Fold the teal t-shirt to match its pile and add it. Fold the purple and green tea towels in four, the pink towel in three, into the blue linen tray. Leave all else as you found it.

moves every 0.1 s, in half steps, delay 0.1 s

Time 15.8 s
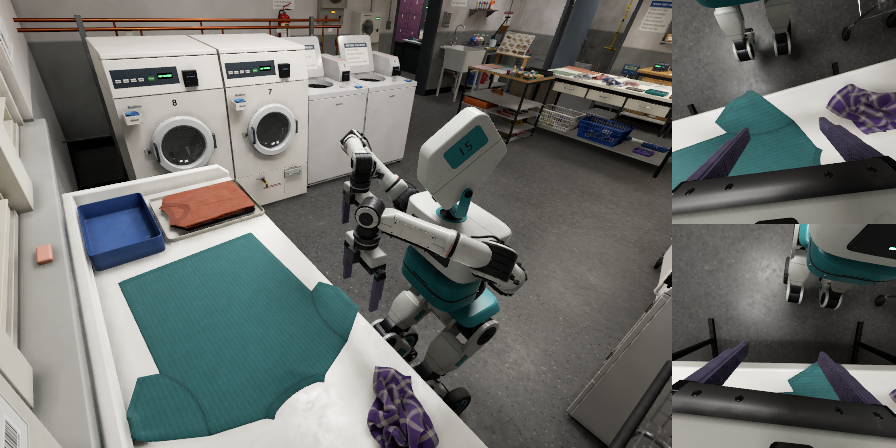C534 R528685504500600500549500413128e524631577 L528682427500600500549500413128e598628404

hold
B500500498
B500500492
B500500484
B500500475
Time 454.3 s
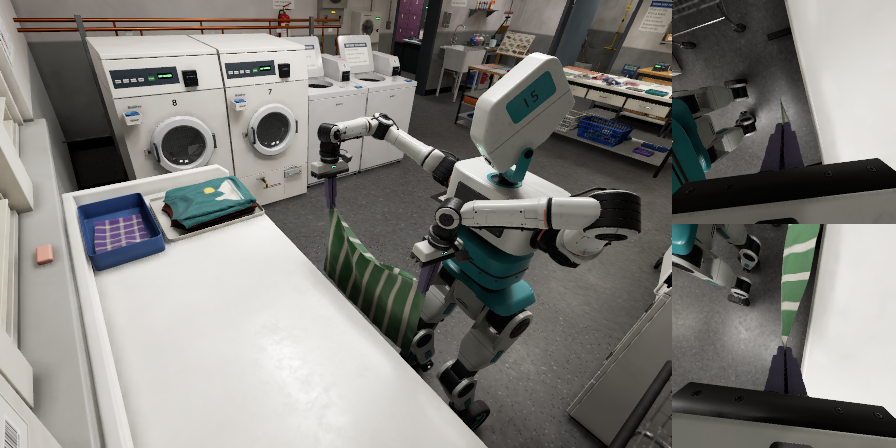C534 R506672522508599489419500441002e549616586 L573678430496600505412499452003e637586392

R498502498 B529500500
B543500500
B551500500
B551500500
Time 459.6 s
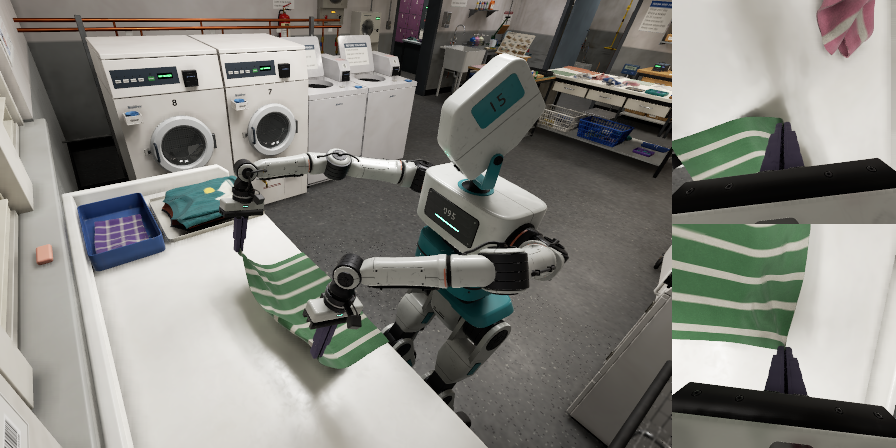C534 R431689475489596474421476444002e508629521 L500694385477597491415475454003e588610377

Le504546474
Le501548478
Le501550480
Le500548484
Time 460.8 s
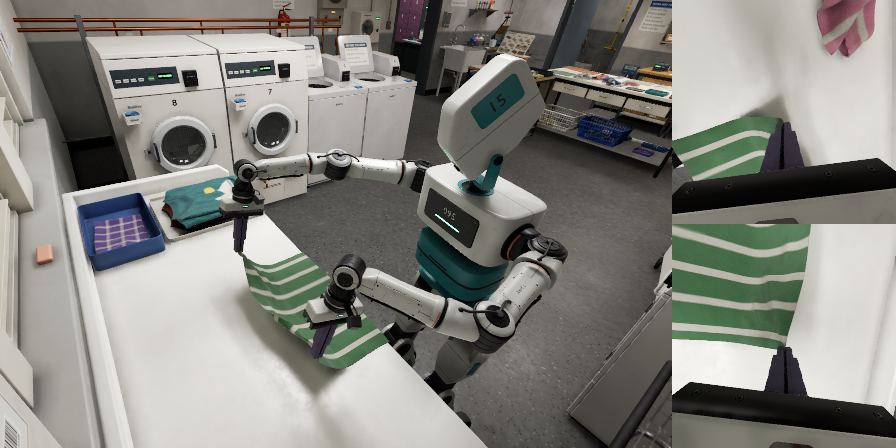C534 R431689475489596475421476444002e508629521 L500694385476597492415475454003e587642369

R523478521 L522480513501500494500
R532476529505500497500 L530478518503500492500
R535478535506500497500 L533480521505502493500
R536482531507500495500 L536484519505502493500
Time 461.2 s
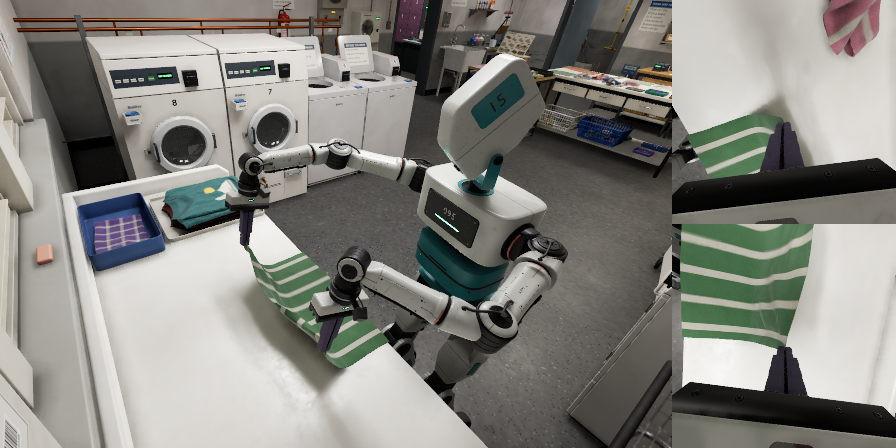C534 R436685480490597478420478444002e508624532 L505690388480598493414479454003e588642369

R536488529 L534490519503500492500
R534496529503500496500 L532496519503500492500
R532504529500500500500 L531502521
R531512526497500504500 L530510518500500500500
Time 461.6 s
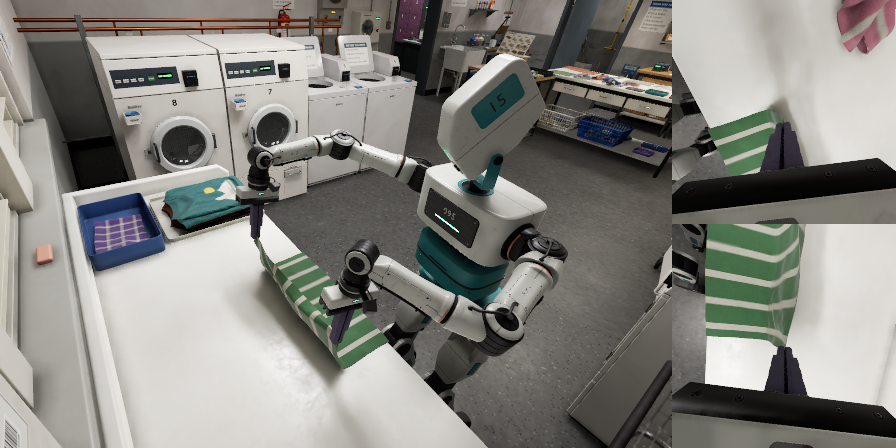C534 R443682486491598480420481443002e510620543 L512688392484599495413484454003e590641367

R531520524495500507500e519496567 L530518518498500502500
R531528523495500507500e521502566 L528524518498500502500
R531536521495500507500 L528532518498500502500
R529542520493500507500 L528536518498500502500
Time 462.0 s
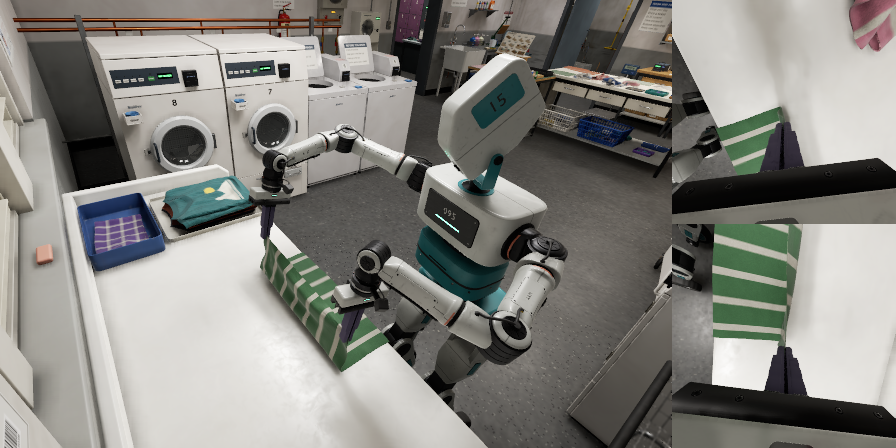C534 R451688492486596477421475444002e514620558 L519693396483598494413482454003e593643364

R529544522493500507500 L528536518500500502500
R529544522495500507500 L526536518499500504500
R529542522495500505500 L526534518
R529538522495502505500 L526532518498500502500
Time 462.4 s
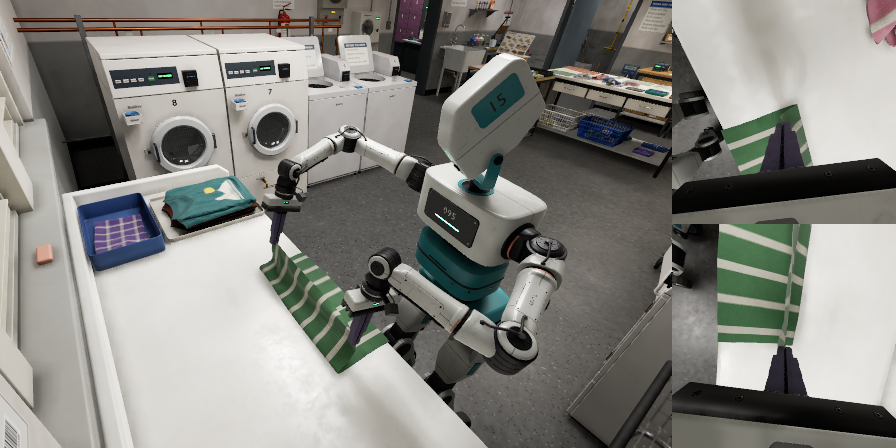C534 R457697497480594473422468446002e519624570 L525701401481598493413480454003e597648362

R529536522495502507500 L528530520498500502500
R531534523495500507500 L528530520497500504500e510524497
R531534523493500507500 L526528518e510524497
R529534520493500507500 L526528518498500502500e510520497
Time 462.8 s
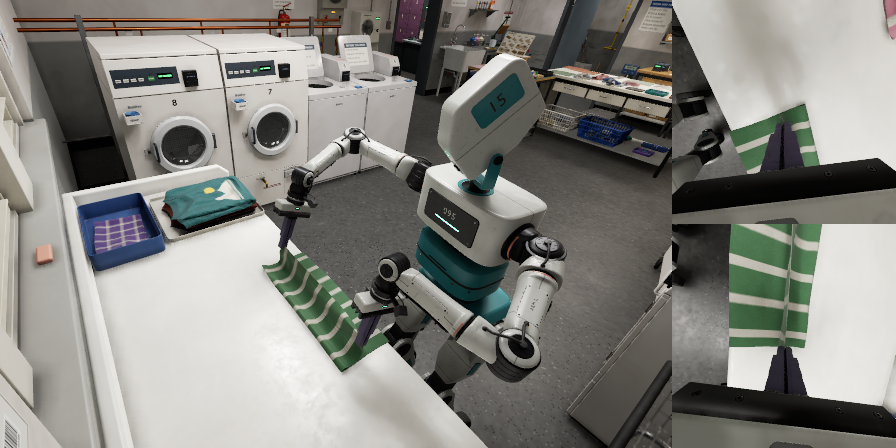C534 R463704501476592470424463447002e525630580 L530707404479597491414477454003e600652360

R529536522495500507500 L526528518498500502500
R529536522495500507500 L526528518497500504500
R526530518495500507500 L522526515
R520520513 L516518512
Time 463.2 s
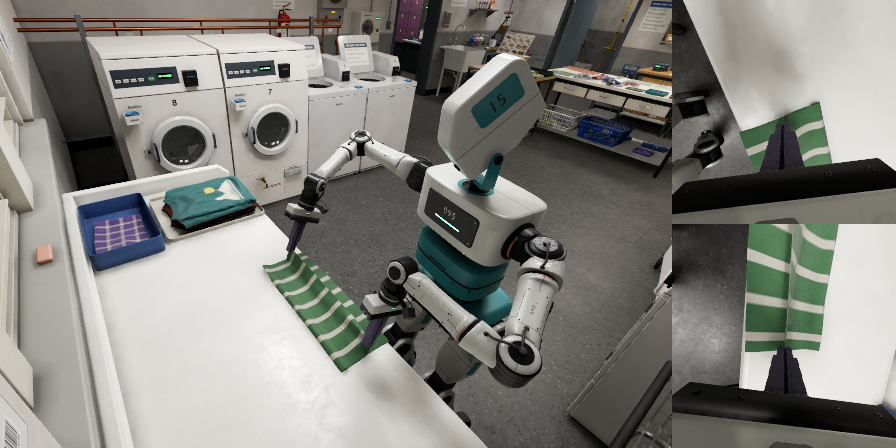C534 R470713506470589466426455450002e532635588 L536713409476597490415474455003e602657360

R511512508498500502500 L511510508500500500500
R504506503 L504504503
hold
hold
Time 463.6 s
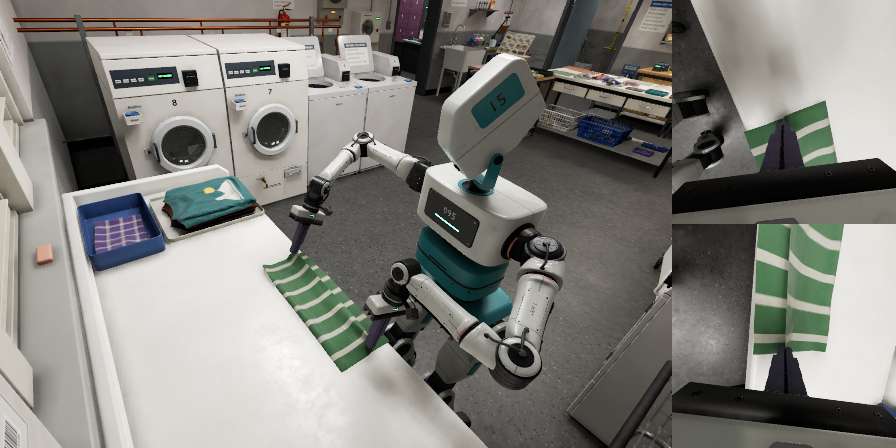C534 R472715508468588464427453450002e535637591 L538715410476597490415474455003e603658360

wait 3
L500500500
hold
hold
R504500503500500502500 L504502503498500502500
R507502505499500504500 L507502505
R511504510497500504500 L511504510
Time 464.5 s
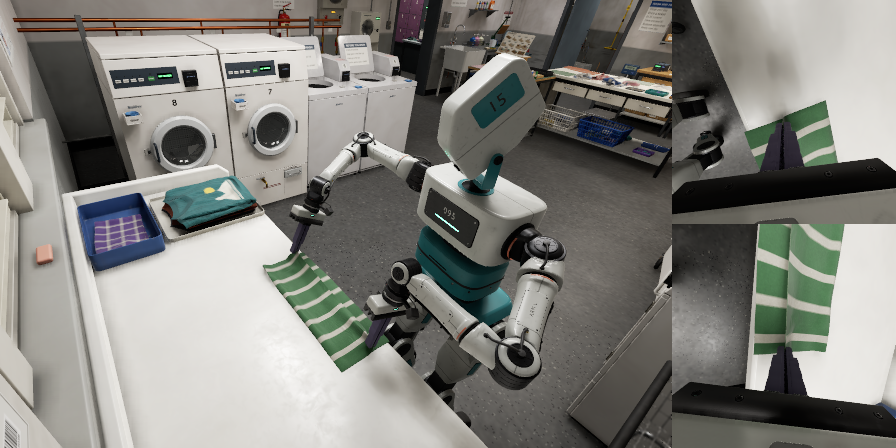C534 R473715508467588464427453450002e536638592 L539716410476596489415473455003e603658360

R512506512495500503500 L513506510
R515508510495500505500 L515508510e503522505
R515508510497500506500 L515508510500498500500e505536509
R515508510497500504500 L513508510e505538511
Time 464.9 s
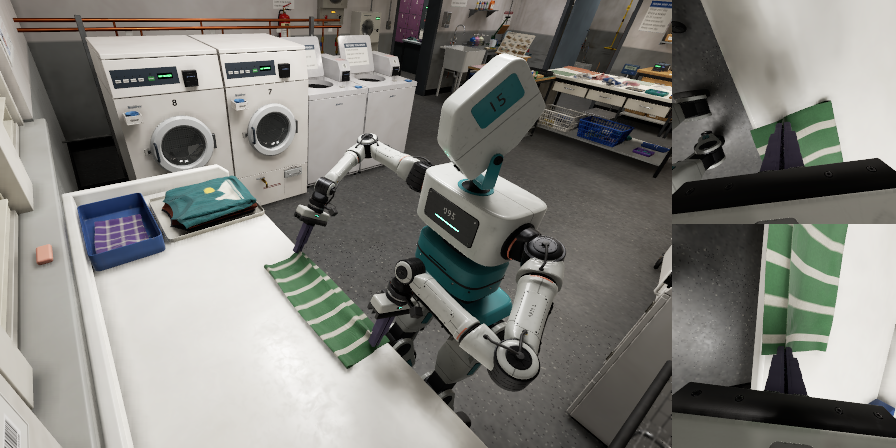C534 R476716510464585462429449452002e540640595 L541717412476596489415473455003e603661361

R515508510497500504500 L513506510e505534511
R515510510497500506500 L513508510e505530511
R513510510497500504500 L513510510e505526509
R509508507495500503500 L509508507e505520507
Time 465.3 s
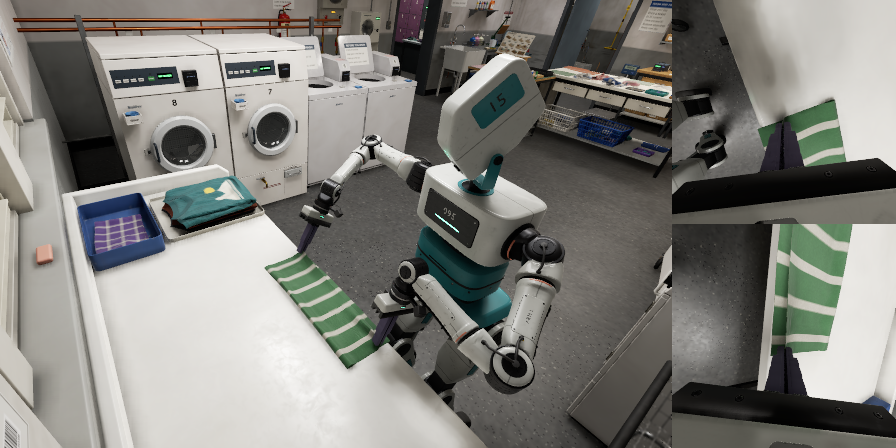C534 R479718512462583460431446453002e546643598 L544719415476596489415473454003e604668363

R507506505 L507506505e503516505
Re503500505 L504502503
hold
hold
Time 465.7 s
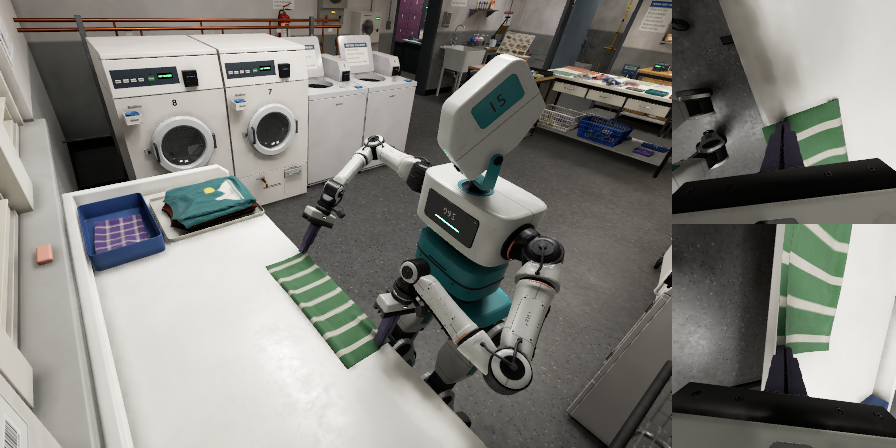C534 R480719513461582459431444454002e549644600 L546720416476596488415473454003e605672364

hold
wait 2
R504502503 L502500502502500498500
R507502507 L503500505505500495500
R509502507 L505500505505500495500
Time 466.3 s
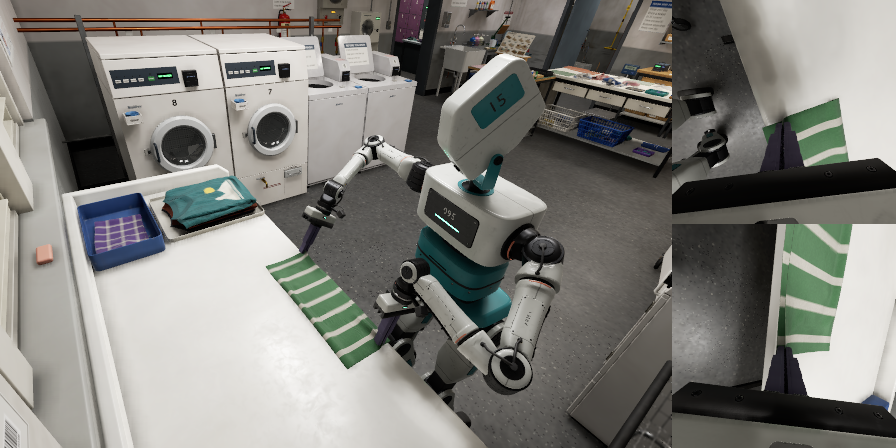C534 R480719514461582459431444454002e549643600 L546720416477597490415475454003e605671364

R507500505500500500510 L507498505505500495510
R505498505 L508498503505500493509
R505498505500500500520 L507498505505502493519
R506496503 L507498507505502493500
